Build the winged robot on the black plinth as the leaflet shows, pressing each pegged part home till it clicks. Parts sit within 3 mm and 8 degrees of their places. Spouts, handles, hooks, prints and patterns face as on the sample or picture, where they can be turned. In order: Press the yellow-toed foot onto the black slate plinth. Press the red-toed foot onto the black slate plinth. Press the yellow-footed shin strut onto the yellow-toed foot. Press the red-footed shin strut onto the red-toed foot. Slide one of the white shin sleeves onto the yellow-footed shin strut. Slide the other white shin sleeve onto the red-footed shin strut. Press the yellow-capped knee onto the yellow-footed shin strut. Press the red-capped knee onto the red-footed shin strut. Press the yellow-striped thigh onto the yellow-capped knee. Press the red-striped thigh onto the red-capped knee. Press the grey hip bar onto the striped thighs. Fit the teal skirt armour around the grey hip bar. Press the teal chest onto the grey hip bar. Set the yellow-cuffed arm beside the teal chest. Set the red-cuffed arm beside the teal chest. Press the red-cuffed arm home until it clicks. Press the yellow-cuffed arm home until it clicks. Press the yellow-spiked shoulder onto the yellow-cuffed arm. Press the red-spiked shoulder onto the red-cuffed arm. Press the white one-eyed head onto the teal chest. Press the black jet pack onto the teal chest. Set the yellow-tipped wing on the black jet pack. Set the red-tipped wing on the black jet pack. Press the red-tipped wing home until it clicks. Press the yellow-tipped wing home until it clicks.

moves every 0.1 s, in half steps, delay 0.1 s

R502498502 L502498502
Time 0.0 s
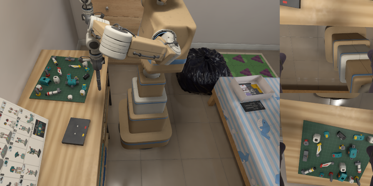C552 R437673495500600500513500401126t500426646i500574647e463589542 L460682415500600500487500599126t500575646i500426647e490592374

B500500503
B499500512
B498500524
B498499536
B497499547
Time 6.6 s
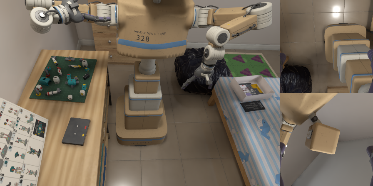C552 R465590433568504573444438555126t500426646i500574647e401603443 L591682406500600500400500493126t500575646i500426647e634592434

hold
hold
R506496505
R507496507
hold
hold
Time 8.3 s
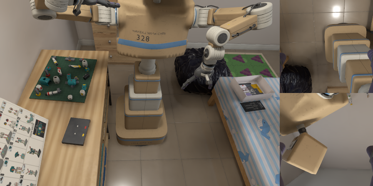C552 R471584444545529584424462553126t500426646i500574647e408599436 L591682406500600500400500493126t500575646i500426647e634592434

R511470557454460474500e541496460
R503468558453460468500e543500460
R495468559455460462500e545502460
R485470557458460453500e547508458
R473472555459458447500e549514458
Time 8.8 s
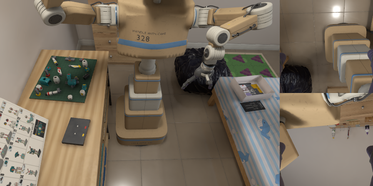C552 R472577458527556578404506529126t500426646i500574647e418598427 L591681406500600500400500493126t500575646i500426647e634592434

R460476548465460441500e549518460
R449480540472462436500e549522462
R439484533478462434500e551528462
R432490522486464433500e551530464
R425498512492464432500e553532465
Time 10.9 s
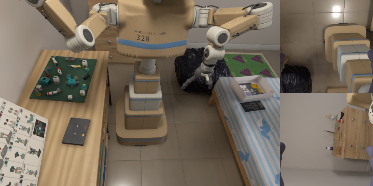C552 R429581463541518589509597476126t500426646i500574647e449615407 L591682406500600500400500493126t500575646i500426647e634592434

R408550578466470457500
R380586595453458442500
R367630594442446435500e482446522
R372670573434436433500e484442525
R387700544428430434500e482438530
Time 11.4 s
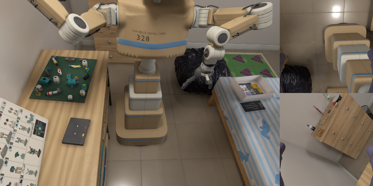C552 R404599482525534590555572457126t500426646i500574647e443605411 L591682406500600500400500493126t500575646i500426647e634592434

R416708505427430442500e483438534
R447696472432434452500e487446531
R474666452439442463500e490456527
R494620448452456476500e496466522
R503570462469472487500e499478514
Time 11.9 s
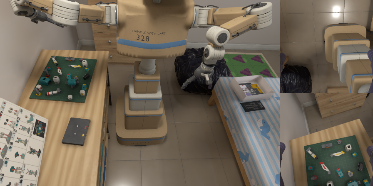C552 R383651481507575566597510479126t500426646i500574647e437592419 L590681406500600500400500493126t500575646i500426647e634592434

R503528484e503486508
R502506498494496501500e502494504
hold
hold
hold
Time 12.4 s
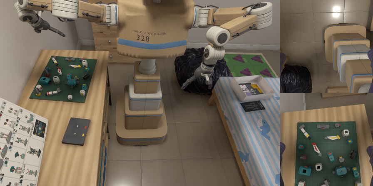C552 R383661476504583555600502490126t500426646i500574647e437589421 L591682406500600500400500493126t500575646i500426647e634592434

hold
R502496502
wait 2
R503506492498500500500t500503500i500497500
R504516482496500498500t500512500i500488500
R504524474492498499500t500512500
R505530467490498499500t500510500i500489500
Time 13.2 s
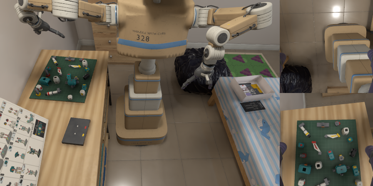C552 R383662474504584554600502490122t500430646i500569647e437589421 L591682406500600500400500493126t500575646i500426647e634592434

R507534461488496499500t500507500i500489500
R507536459486496499500t500505500i500489500
R507538459484496497500t500505500i500489500
R507538459484496497500t500506500i500489500
R507538459482496498500t500507500i500489500
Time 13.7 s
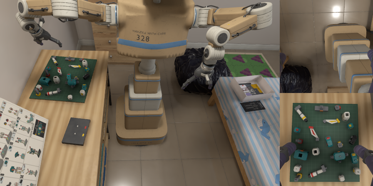C552 R384672463504589545600499493091t500444647i500551647e436589421 L591682406500600500400500493126t500575646i500426647e634592434

R509540459482496500500t500508500i500489500
R509540459482496500500t500508500i500489500
R511540459482496500500t500508500i500488500
R513540463482496498500t500508500i500489500
R517544468480494498500t500507500i500494500
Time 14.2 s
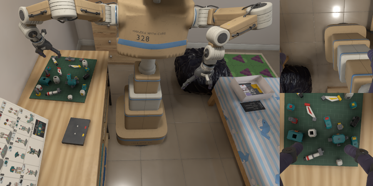C552 R386684451504595531600497497062t500455647i500535647e434590422 L591682406500600500400500493126t500575646i500426647e634592434

R524546476480494500500t500511500i500496500
R529546484480496500500
R533546491482496500500t500511497i500482494
R538546497482494500500t500505499i500500499
R543544504482494500500t500502500
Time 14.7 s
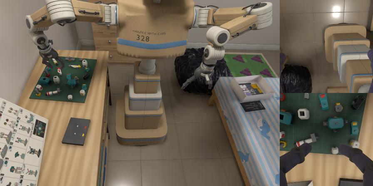C552 R392697444504599515600496502038t500470646i500524646e432593421 L591682406500600500400500493126t500575646i500426647e634592434

R545542512480496500500i500508502e480510504
R546540516482496502500e475512508
R544538516482496502500e470518507
R546538518484496499500e464526507
R546538518484496499500e457530512
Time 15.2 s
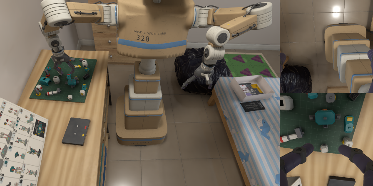C552 R403709446503600499600497507039t500472646i500527646e426597422 L591681406500600500400500493126t500575646i500426647e634592434

R546540518484496501500e451536518
R544540516484496501500
R542540517486496501500
R542540517488496501500
R535536513490496501500
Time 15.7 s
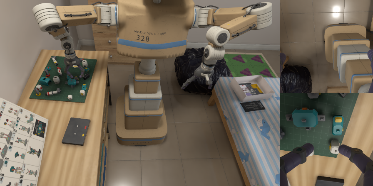C552 R414720449503599485599499512039t500472646i500527646e412608428 L591681406500600500400500493126t500575646i500426647e634592434

R529532510492498499500
R518528504
R510522499498500500500
R506512499
hold
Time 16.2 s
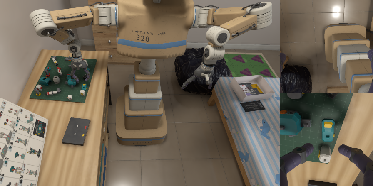C552 R421729450503598479599500513039t500472646i500527646e403618434 L590681406500600500400500493126t500575646i500426647e634592434

hold
hold
R504518496
R507540491500498500500
R505550490e525558464
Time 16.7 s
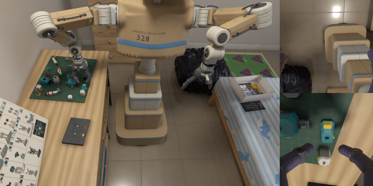C552 R421733449503598479599500514039t500472646i500527646e403620434 L591682406500600500400500493126t500575646i500426647e634592434

R503550490e566586426
R505542492e580588425
R508532495e564570452
R504516500e532536479
hold
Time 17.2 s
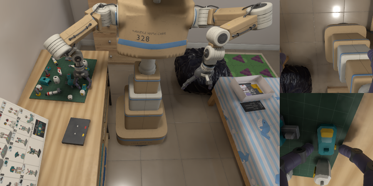C552 R422745447503598480599500514039t500472646i500527646e415639422 L591682406500600500400500493126t500575646i500426647e634592434

hold
Rt500506500i500495500
Rt500512500i500489500
Rt500512500i500489500
Rt500510500i500489500
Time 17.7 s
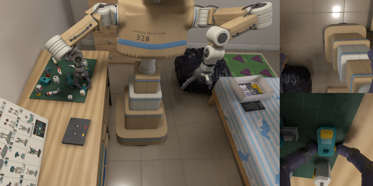C552 R422745447503598479599500514026t500479646i500522647e416640421 L591682406500600500400500493126t500575646i500426647e634592434

Rt500516493i500476490
Rt500531482i500455471
Rt500542470i500444451
Rt500541471i500445453
Rt500543471i500444453
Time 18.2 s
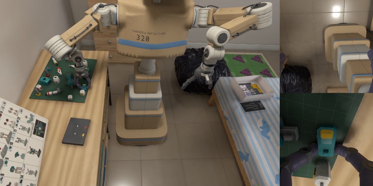C552 R422745447503598479599500514021t500481646i500520646e416640421 L591682406500600500400500493126t500575646i500426647e634592434

Rt500542471
hold
R502492502
R502470502e509484489
R502442502
R502416504
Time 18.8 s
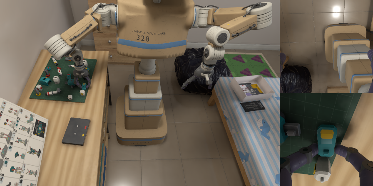C552 R422741447503598480599500514021t500482645i500520646e417639421 L590681406500600500400500493126t500575646i500426647e634592434

R500404504
R502428502
R502456502
R494474503500500502500e476430528
R494478503e437384584
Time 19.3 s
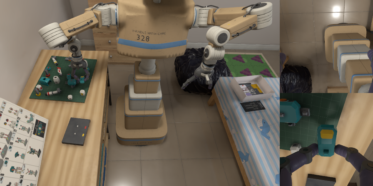C552 R422724447503598480599500514021t500482645i500520646e416624420 L591682406500600500400500493126t500575646i500426647e634592434

R504484504500500498500e431394606
Re453438586
Re475468554
R502496500
hold
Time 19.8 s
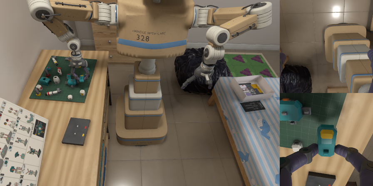C552 R422722447503598479599500514021t500482645i500520646e402604442 L590681406500600500400500493126t500575646i500426647e634592434

hold
hold
R502500504 L502500504
R502510504e502512496 L502510504e507534489
R502526502e500526500 L502528502e513568483
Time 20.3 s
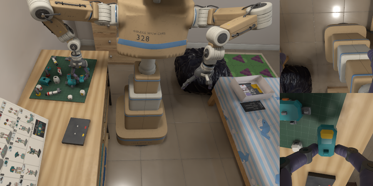C552 R422722447503598480599500514021t500482645i500520646e401603443 L591682406500600500400500493126t500575646i500426647e634592434

R502542502e495540510 L502544502e512588481
R502548502e488544521 L502550502e509590483
R500548504e484542529 L502548504e507584483
R500540504e487536533 L500542504e503566490
R500524502e492520529 L500526502e500538498
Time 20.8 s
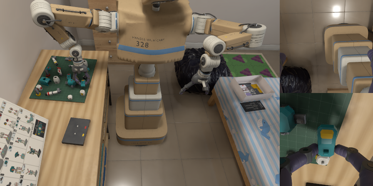C552 R422735447503598480599500514021t500482645i500520646e399614447 L591694406500600500400500493126t500575646i500426647e637613430

R502508502e496506520 Le498516500
Re499498508
hold
hold
hold
hold
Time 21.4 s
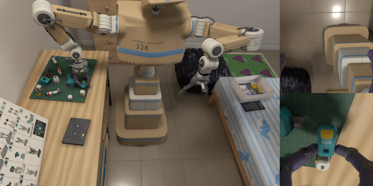C552 R422737447503598480599500514021t500482645i500520646e397616452 L590696406500600500400500493126t500575646i500426647e637618429

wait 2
R483478493
R468462483500494502500
R469458465501470508500
R478468450501444514500
R489478443502430518500
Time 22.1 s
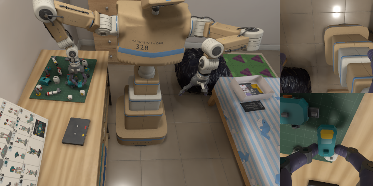C552 R417731443503598480597502523021t500482645i500520646e403608449 L590696406500600500400500493126t500575646i500426647e637618429

R497488444502426518500e541482458
R506494447504426518500e538492457
R508496449504426518500e540496454
R508498451504424518500e557500439
R508498453503426516500e583506419
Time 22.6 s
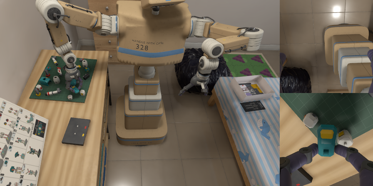C552 R416729428499599484562513578021t500482645i500520646e414603438 L590696406500600500400500493126t500575646i500426647e637618429

R510498455505428516500e605516411
R510500457505428516500e611526416
R509500459505424514500e614540426 L502498504
R509498459507424513500e613548440
R509498459507424513500e612556450
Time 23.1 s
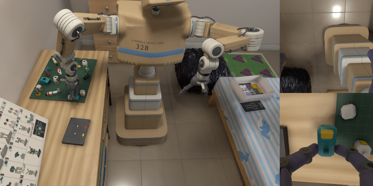C552 R417729416495599487497513599021t500482645i500520646e440608417 L591697406500600500400500493126t500575646i500426647e637618429

R509498459507426513500e599562463
R509500461507428511500e580556475
R507500459509426511500e555538487
R507500461509426511500
R505500461509426511500
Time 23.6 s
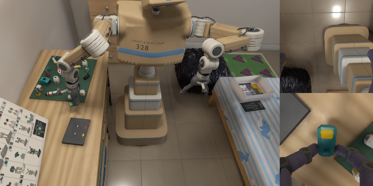C552 R420730404492599491433501574021t500482645i500520646e464621408 L591696406500600500400500493126t500575646i500426647e637618430

R507498459511426509500
R507498459511426509500
R507500459511426509500
R507500459513426509500e518518498
R508500457513424507500
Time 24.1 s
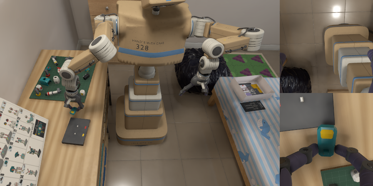C552 R421731393488599494402489515021t500482645i500520646e471627407 L591697406500600500400500493126t500575646i500426647e637618430

R508500457513424507500
R506500457515426507500
R508498455515426507500
R508498453514426505500
R508500451514424505500
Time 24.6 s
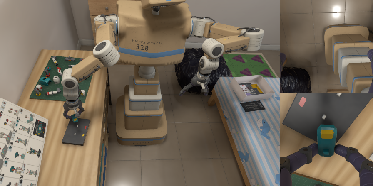C552 R423731381484599498416486448021t500482645i500520646e474633407 L591697406500600500400500493126t500575646i500426647e637618430

R508502451516426505500e483522493
R508504449516426505500
R509508443516426503500
R509514443516430503500
R508524457510452501500
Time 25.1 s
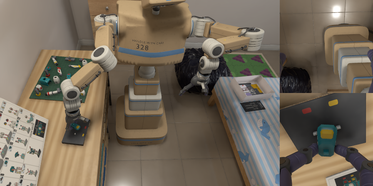C552 R425733367481598502469496405021t500482645i500520646e470640405 L591697406500600500400500493126t500575646i500426647e637618430

R504530476504478500500
R503520490
R502506500
R502498504498500500500
R500496504
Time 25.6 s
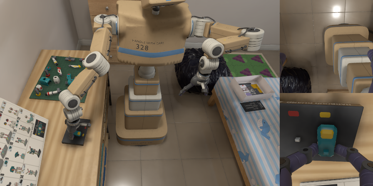C552 R426739360480598503491501400021t500482645i500520646e462647405 L591696406500600500400500493126t500575646i500426647e637618430

R500496504
R501498506
R501500510500498500500
R501502510
R501504506
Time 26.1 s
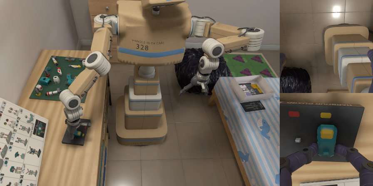C552 R426739361479598502492501400021t500482645i500520646e464647405 L591697406500600500400500493126t500575646i500426647e637618430

R500506504
R500506504
R502506504
R502504504
R500502504
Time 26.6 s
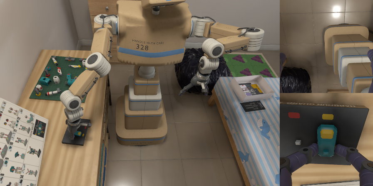C552 R426741361479598503492501400021t500482645i500520646e463648405 L591697406500600500400500493126t500575646i500426647e637618430

hold
hold
hold
hold
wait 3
R498500504
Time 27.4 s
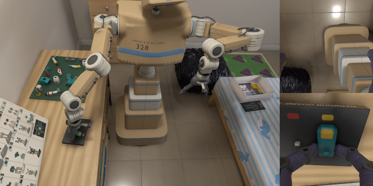C552 R426742361479598503492501400021t500482645i500520646e463649405 L591697406500600500400500493126t500575646i500426647e637618430

R498504504t500541472i500444452
R500508504
R500512504
R498516504
R499518506
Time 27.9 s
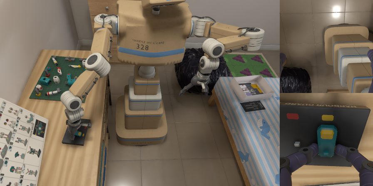C552 R426742361479598502492501400021t500482645i500520646e463649405 L591697407500600500400500493126t500575646i500426647e637618429

Rt500542472i500444454
hold
hold
R498522504
R500526504
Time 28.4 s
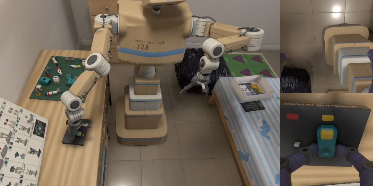C552 R426742361479598502492501400021t500481645i500520646e462650405 L591697407500600500400500493126t500575646i500426647e637618429

hold
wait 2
R499528508
R499532510
hold
hold
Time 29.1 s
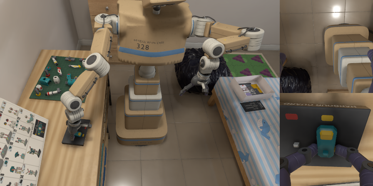C552 R426742361479598502492500400021t500481644i500519645e461650405 L591697407500600500400500493126t500575646i500426647e637618429

hold
R501524510
R501518510
R501512508
R501506508
R501500508
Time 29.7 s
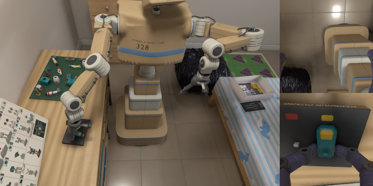C552 R426742361479598502492501400021t500481644i500519645e462650405 L591697406500600500400500493126t500575646i500426647e637618429

R501496508
hold
hold
Rt500534482i500453470
Rt500512496i500481494
